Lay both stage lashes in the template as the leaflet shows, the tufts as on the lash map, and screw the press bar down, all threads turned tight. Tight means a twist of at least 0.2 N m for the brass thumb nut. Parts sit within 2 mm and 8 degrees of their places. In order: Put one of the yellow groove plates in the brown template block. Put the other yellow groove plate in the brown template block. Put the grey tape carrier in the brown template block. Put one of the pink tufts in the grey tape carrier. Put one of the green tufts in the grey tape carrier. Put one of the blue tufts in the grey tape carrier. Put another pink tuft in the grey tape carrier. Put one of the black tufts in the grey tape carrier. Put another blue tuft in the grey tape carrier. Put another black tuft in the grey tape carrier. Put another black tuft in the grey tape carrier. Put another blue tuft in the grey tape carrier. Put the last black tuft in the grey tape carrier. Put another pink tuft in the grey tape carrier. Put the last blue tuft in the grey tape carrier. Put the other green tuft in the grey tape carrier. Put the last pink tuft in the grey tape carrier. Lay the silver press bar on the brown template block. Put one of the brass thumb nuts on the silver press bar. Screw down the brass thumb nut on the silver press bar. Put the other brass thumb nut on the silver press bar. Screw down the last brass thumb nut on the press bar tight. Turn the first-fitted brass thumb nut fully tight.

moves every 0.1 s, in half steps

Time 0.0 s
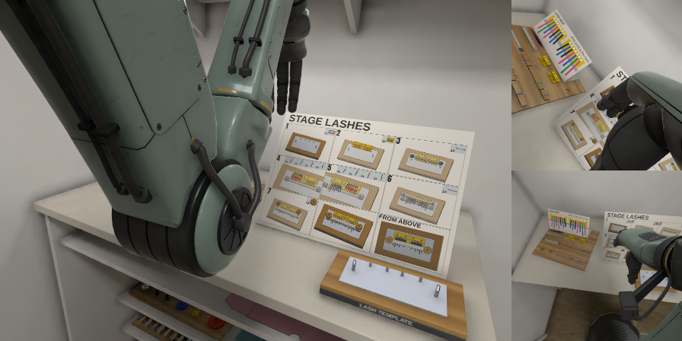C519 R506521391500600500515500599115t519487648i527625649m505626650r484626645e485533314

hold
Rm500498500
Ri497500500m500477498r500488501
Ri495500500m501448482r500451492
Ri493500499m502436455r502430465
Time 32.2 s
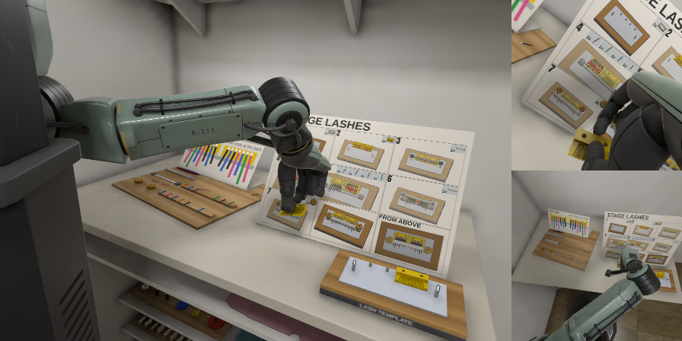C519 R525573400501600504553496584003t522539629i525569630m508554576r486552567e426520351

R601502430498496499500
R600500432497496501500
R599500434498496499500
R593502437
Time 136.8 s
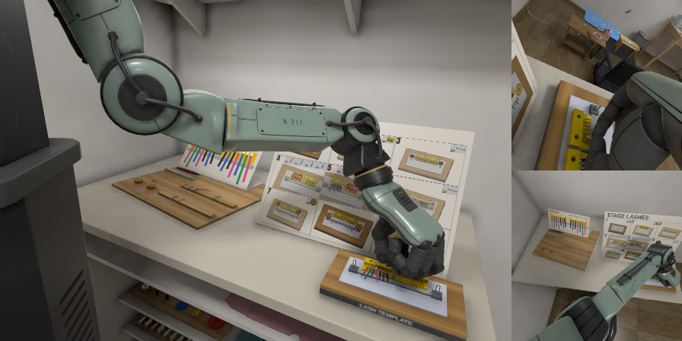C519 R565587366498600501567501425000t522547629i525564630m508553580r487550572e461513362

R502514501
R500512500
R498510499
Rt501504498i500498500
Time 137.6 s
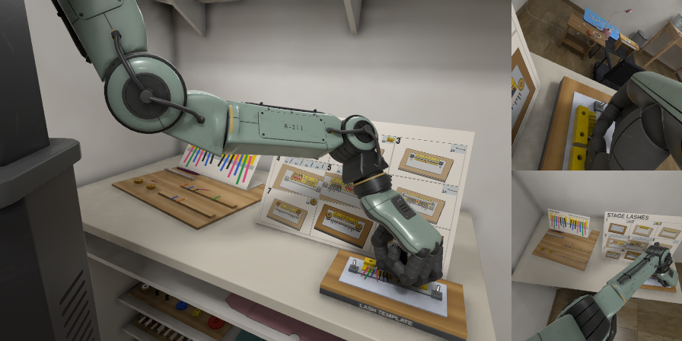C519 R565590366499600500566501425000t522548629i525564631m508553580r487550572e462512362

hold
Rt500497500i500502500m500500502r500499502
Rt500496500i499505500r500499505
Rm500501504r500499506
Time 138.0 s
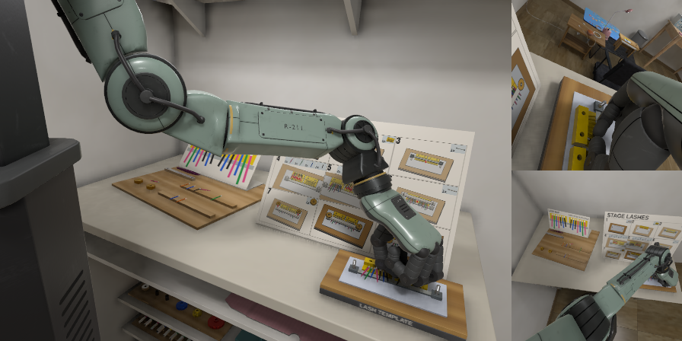C519 R565590366499600500566501425000t522545629i525567631m508553581r487549574e462512362

Rm500501504r500499505
Ri500501500m500500503
Rm500500503r500500502
hold
Rm500500502
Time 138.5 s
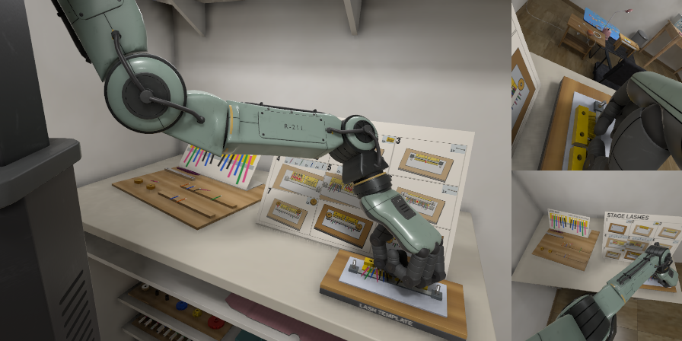C519 R565590366499600500566501425000t522543629i524570631m508554587r487549579e462512362

Rm500500502
R498492504
R492476507m500499502
R475474519
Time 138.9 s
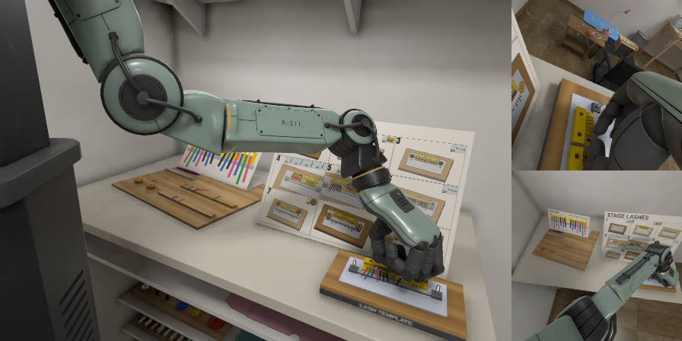C519 R563587368499600500566501425000t522543629i524570631m508553589r487549580e460513362

R450482537
R426492552500498500500
R413498565
R405500571498498499500
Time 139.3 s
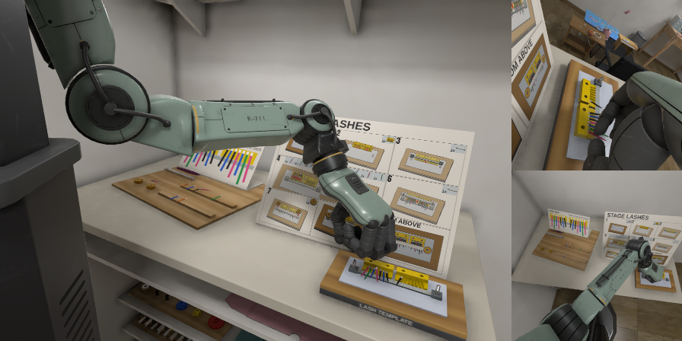C519 R547585380500600500567500426000t522543629i524570631m508553589r487549580e448517362

R403502572498496499500
R401502571500496500500
R401502571500496500500
R402502573
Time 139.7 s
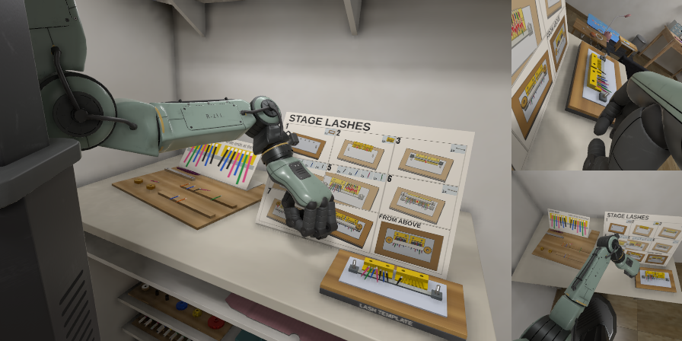C519 R525585396502600499569498428000t522543629i524570631m508553589r487549580e436519359

R402502573501496503500
R403502572499494502500
R403502572
R402502573502496501500
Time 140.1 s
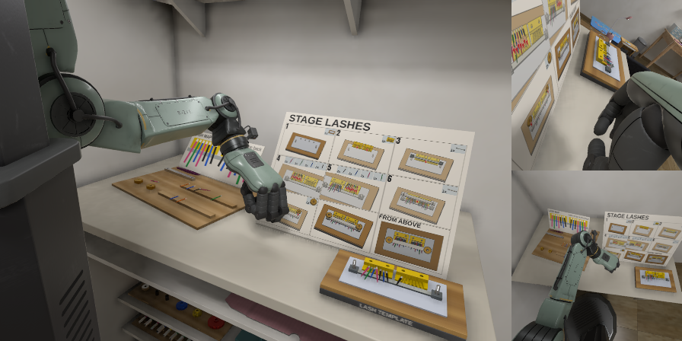C519 R503585412503600498571496430000t522543629i524570631m508553589r487549580e431519359

R402502573500496500500
R403502572499496502500
R402500573499496502500
R402500573501496503500
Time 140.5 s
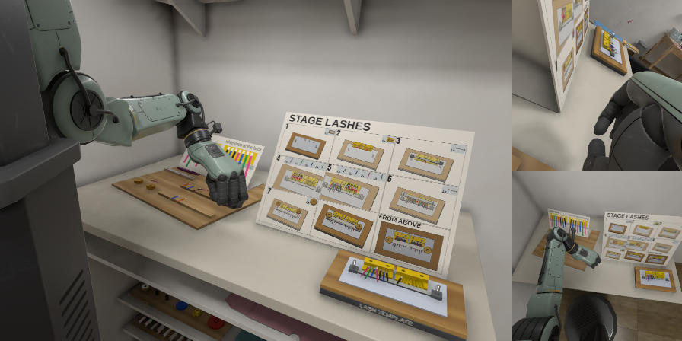C519 R481585428505600497573494432000t522543629i524570631m508553589r487549580e430519364

R402502573501496503500
R404502574499496502500
R402500573499496502500
R406500569
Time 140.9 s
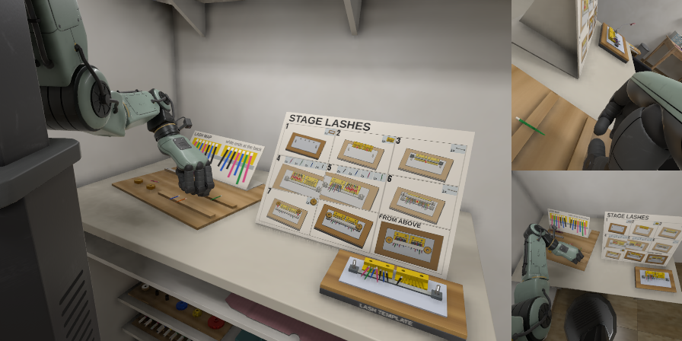C519 R459585443506600497575493434000t522543629i524570631m508553589r487549580e427517375

R415500565501498503500
R429502556
R441506544
R458512530499498502500
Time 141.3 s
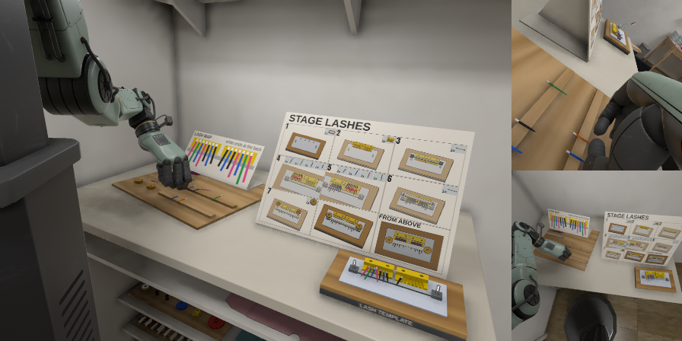C519 R445586454506600497576493435000t522543629i524570631m508553589r487549580e423513388

R477520518
R492518507
R497508501
hold
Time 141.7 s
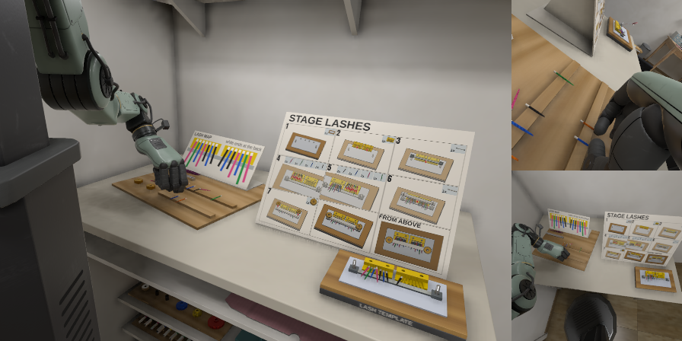C519 R443589456506600496576493436000t522543629i524570631m508553589r487549580e421511392

hold
hold
R507514508
R512524513502502501500
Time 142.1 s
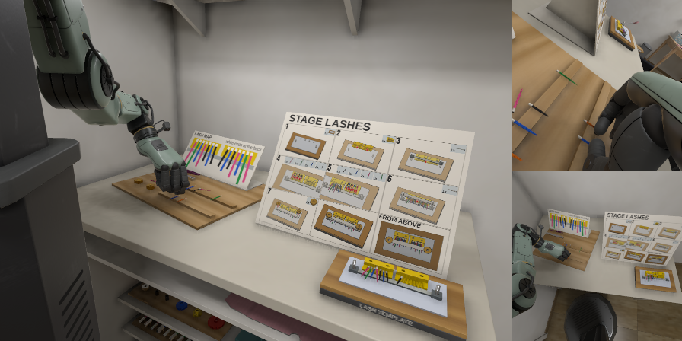C519 R444591457505600497576494435000t522543629i524570631m508553589r487549580e422511393

R509522509
R503518504
hold
hold
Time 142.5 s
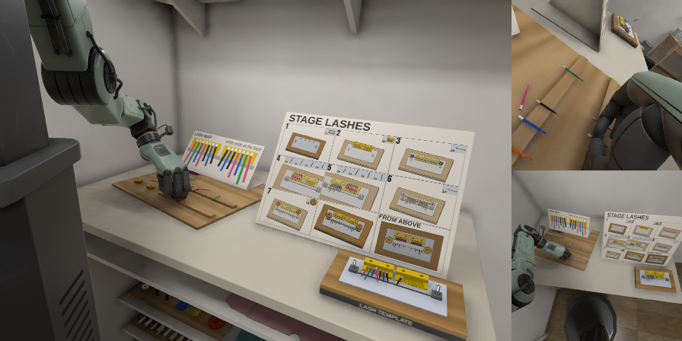C519 R444594457505600497576494435000t522543629i524570631m508553589r487549580e422509395

hold
hold
Rt500501500i500498500
Rt500504500i500495500
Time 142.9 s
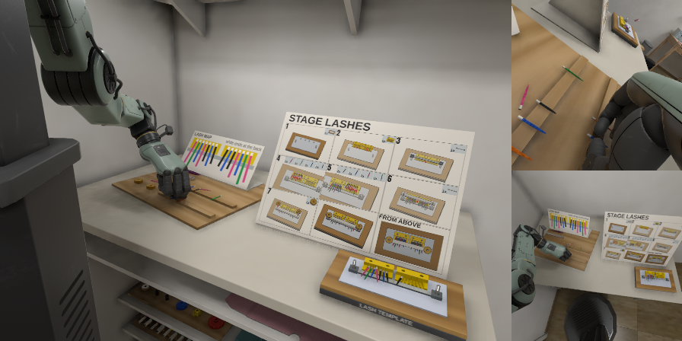C519 R444594457505600497576495435000t522544629i524569631m508553589r487549580e422510395

hold
Rt500504500i500495500
Rt500504500i500496500
Rt500500499i500499500
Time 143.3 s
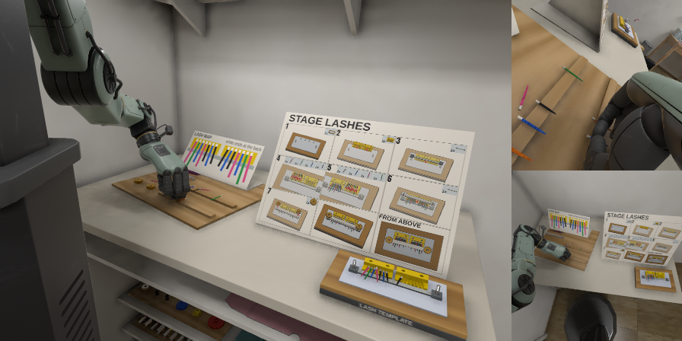C519 R444594457505600497576494435000t522548629i525564631m508552589r487549580e422510395

R500502500t501502498i501498498m500500497r500500498
Ri501497498m500500496r500500496
hold
Rt500503499m500500496r500500497
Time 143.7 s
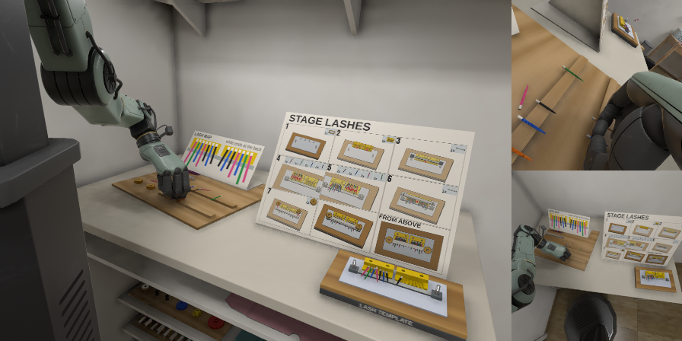C519 R444594457505600497576494435000t522547628i525564630m508553585r487549576e422510395

Rm500500496r500500497
Rm500500496r500500497
hold
R500498500m500500498r500501498
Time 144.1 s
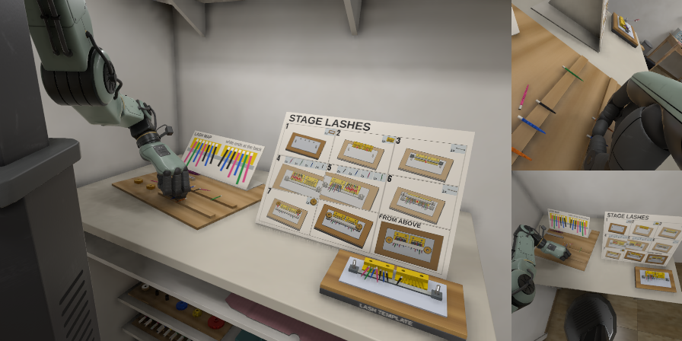C519 R444594457505600497576494435000t522547628i525564631m508553581r487549573e422510395

R500482500
R506466496
R530462477
R556466457
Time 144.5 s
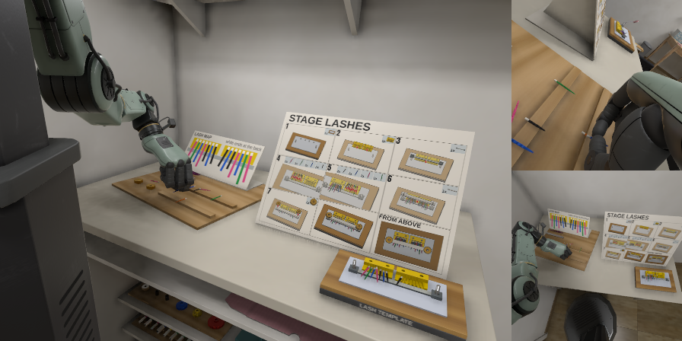C519 R449587454505600497576495435000t522547628i525564631m508553580r487550571e423512390

R578478439
R592488430500502500500
R597494424
R597494424498502499500
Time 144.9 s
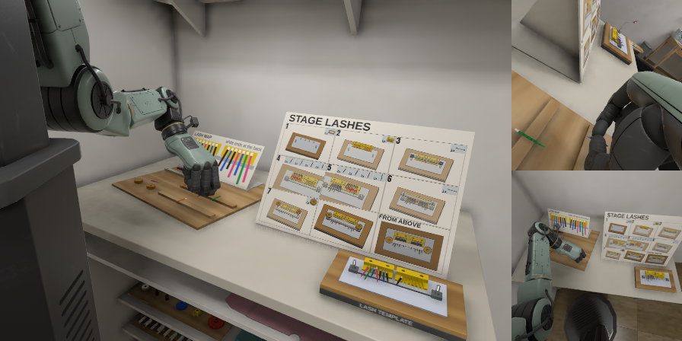C519 R469585439503600498575496434000t522547628i525564631m508553580r487550571e428517375

R597492424
R597492424
R598494422501502498500
R600494423
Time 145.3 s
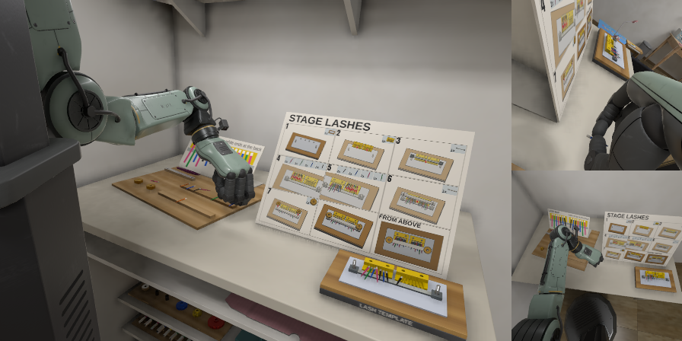C519 R491583422502600498574497433000t522547628i525564631m508553580r487550571e430519363

R599496425499502497500
R599500425
R597500424499502497500
R597500424
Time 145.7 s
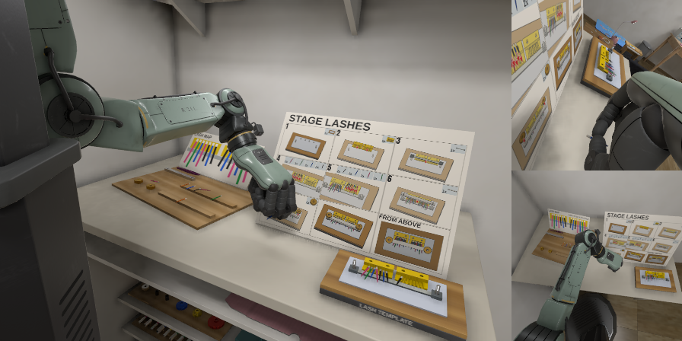C519 R512583406502600498574497432000t522547628i525564631m508553580r487550571e431519358

R599500425500502496500
R599500425
R598500422499502497500
R598500422
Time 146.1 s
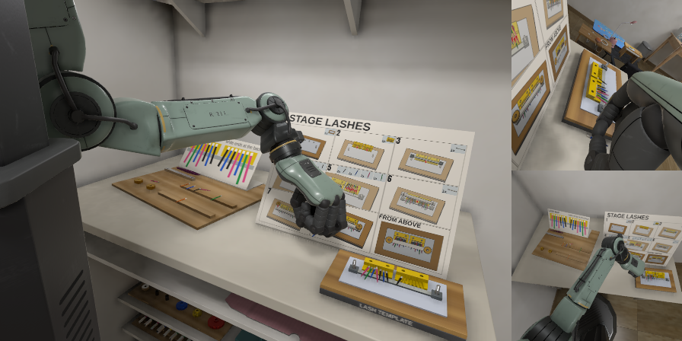C519 R534583389502600499573498432000t522547628i525564631m508553580r487550571e436519359

R599498425499502497500
R596498426
R589500431
R580500440
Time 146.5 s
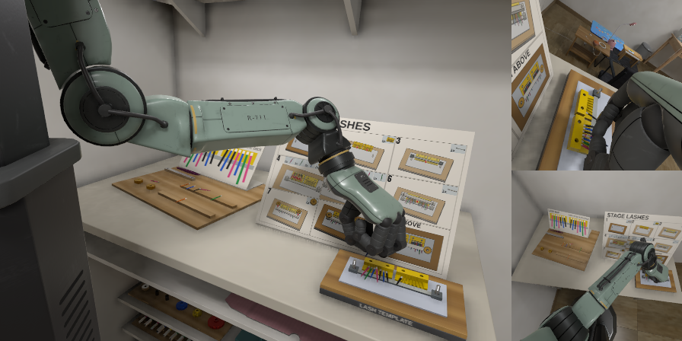C519 R555583373502600499572498431000t522547628i525564631m508553580r487550571e448517360

R567500449499502497500
R553504458
R534512473
R519516485
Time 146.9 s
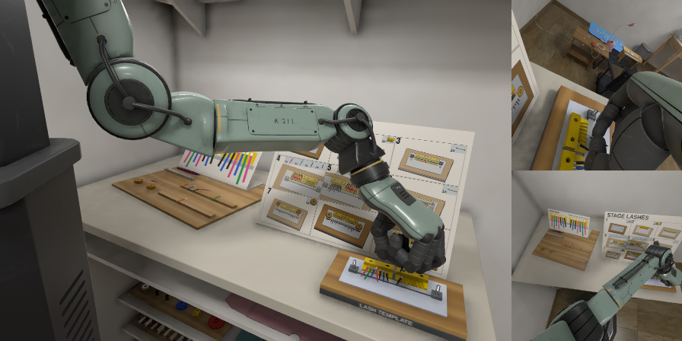C519 R565585366502600499572498431000t522547628i525564631m508553580r487550571e457514361

R507512495
hold
hold
hold
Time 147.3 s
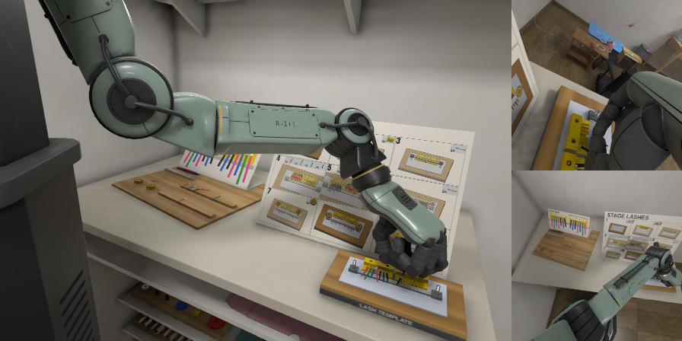C519 R565586365503600498572497430000t522547628i525564631m508553580r487550571e458514361

R500506500499500502500
R502514501500500504500
R504516502
R502514501501500503500
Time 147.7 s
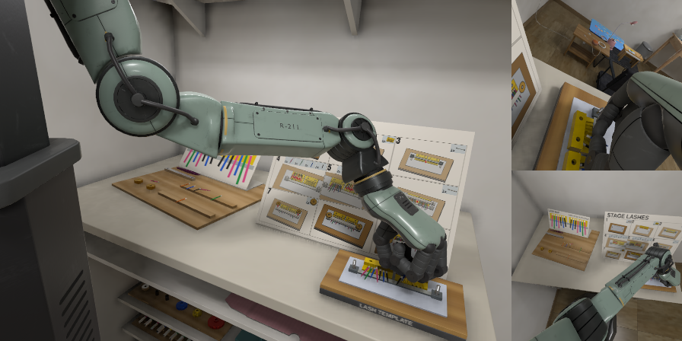C519 R566589366500600498572499431000t522547628i525564631m508553580r487550571e460513361

R500510500
R498508499
hold
R500502500
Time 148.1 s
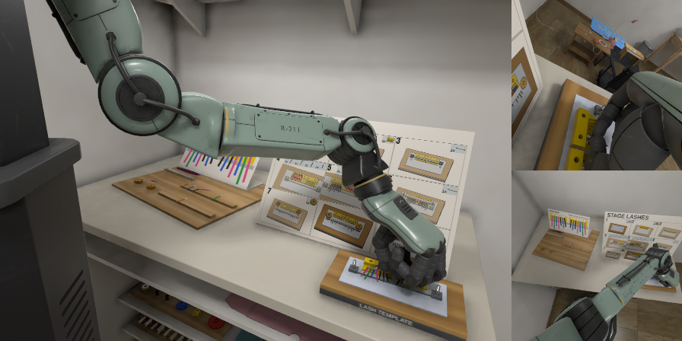C519 R566590365500600499572499431000t522547628i525564631m508553580r487550571e460513361

hold
hold
Rt501503499i500498500
Rt500501500i500499500
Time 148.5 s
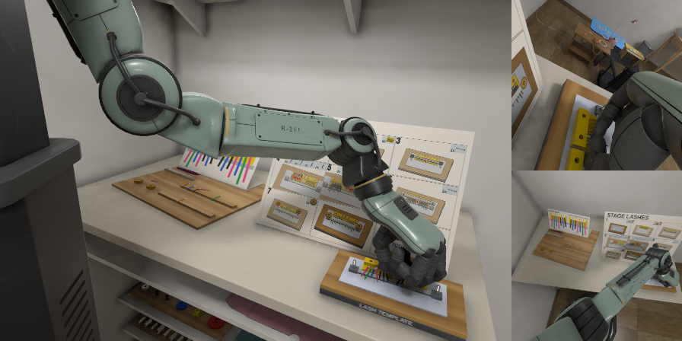C519 R566590366500600499572499430000t522548629i525564631m508553580r487550571e460513361

Rt500499500i500501500
Ri500502499m500500501r500500501
Rt500495500i499505500m500500505r500499504
Rt500496500m500500507r500499506
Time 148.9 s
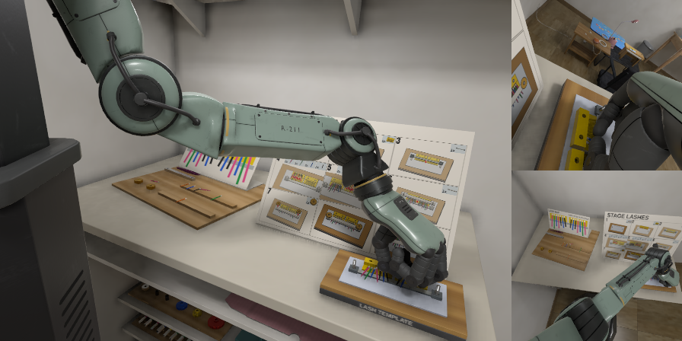C519 R566590366500600499572499430000t522545629i525568631m508552583r487549574e460513361

Ri499503500m500500507r500499506
Rm500499504
Rm500500502r500500502
Rm500500501
Rr500500501
hold
R500496500
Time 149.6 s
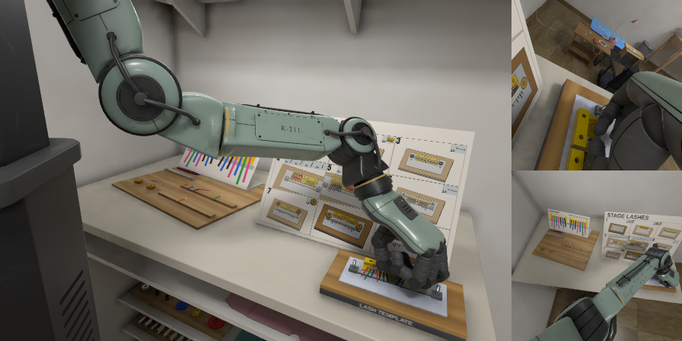C519 R566590366500600499572499431000t522543629i524570631m508552589r487548580e460513361

R495484504
R487474512
R466476532
R441486553
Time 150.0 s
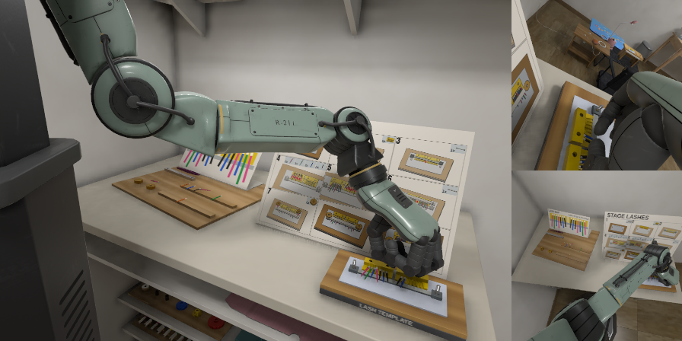C519 R562586369500600499572499430000t522543629i524570631m508552589r487548580e456514361

R426494570500498500500
R416500581
R412502585
R412502585501498503500
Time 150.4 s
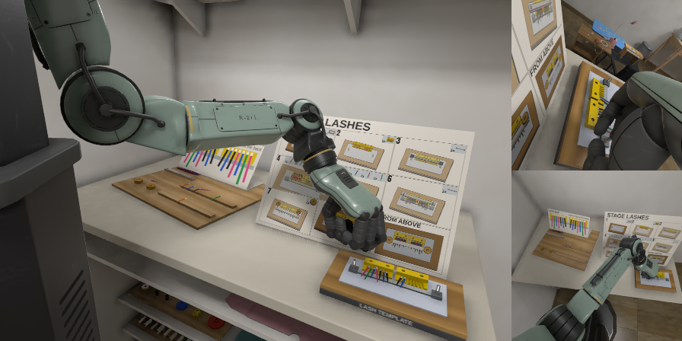C519 R544585386501600498572498431000t522543629i524570631m508552589r487548580e445517362

R412502585
R412502585
R411502587501498503500
R411502587
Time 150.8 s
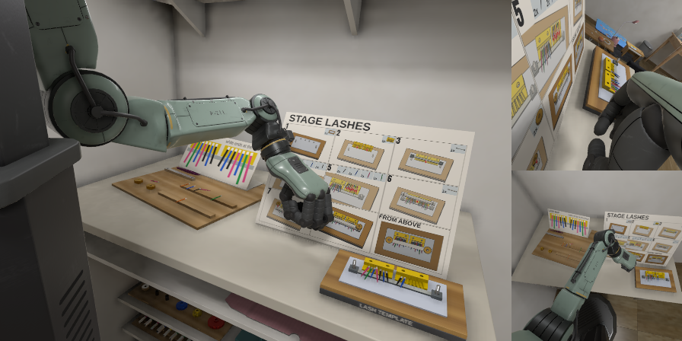C519 R525585405501600498573498432000t522543629i524570631m508552589r487548580e438518363

R412502585502498501500
R412502585
R412502585503498504500
R411500587
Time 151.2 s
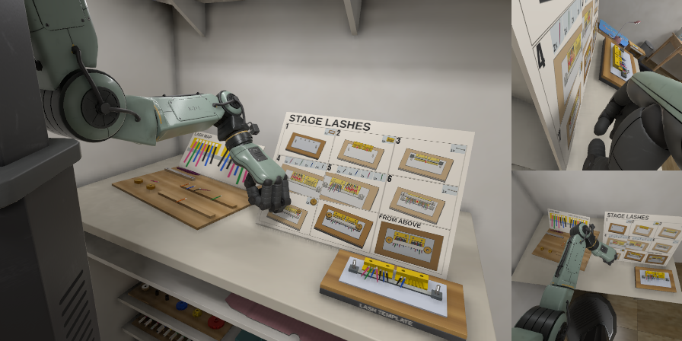C519 R505585423502600499574498433000t522543629i524570631m508552589r487548580e435518368

R411500587501498503500
R412502585501496503500
R412502585
R411500587
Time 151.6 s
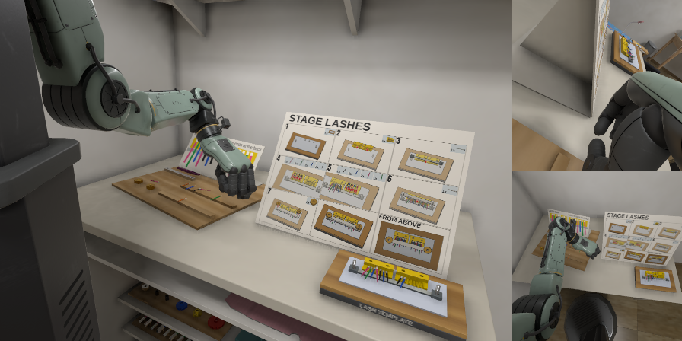C519 R485585442502600499575498434000t522543629i524570631m508552589r487548580e434516378

R411500587
R414500584501498503500
R420500578
R427500568
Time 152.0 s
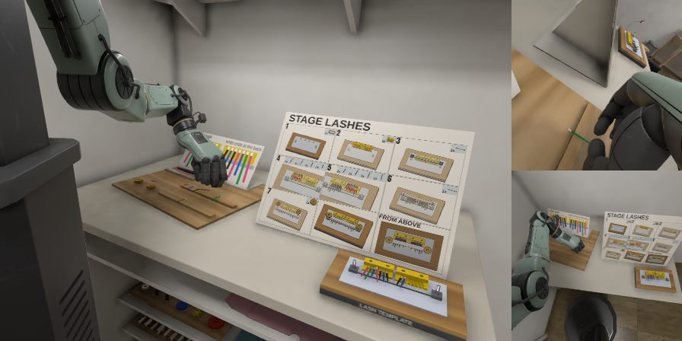C519 R466585460502600499576498435000t522543629i524570631m508552589r487548580e430510394

R440504557
R454508546
R472516528
R487520512
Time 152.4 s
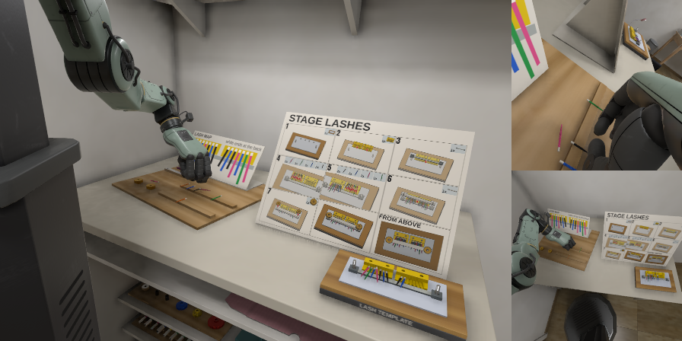C519 R456587470501600499576499435000t522543629i524570631m508552589r487548580e427504406

R496514503
hold
R500500500
hold
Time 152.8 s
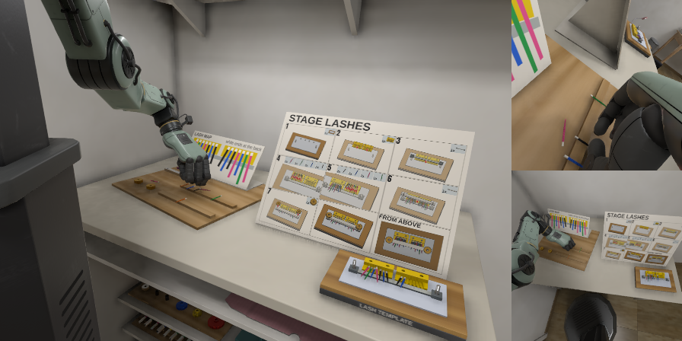C519 R455589471501600500576499435000t522543629i524570631m508552589r487548580e427503407

R501502503
R505512507500498500500
R510522512
R509524509
